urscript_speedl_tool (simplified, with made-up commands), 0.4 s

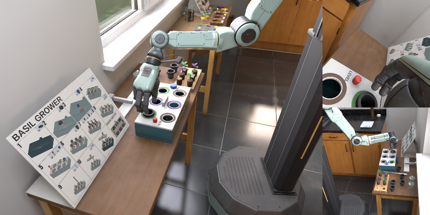R -55 611 832, -3 100 0, -45 -1 -89, 65, tips 20 12 149, 31 96 150, 8 96 150, -13 48 79. Base. Camera 730, 0 60 80, 100 1 0

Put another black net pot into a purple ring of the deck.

speedl(in_tool([-0.049, -0.228, -0.032, 0.01, 0.01, 0.32]), a=5)
rq_move(119)
set_thumb([0.000, 0.001, 0.000])
set_index([0.000, 0.005, 0.000])
set_middle([0.000, 0.003, 0.000])
set_ring([0.000, 0.001, 0.004])
set_base([0.000, 0.000, 0.000])
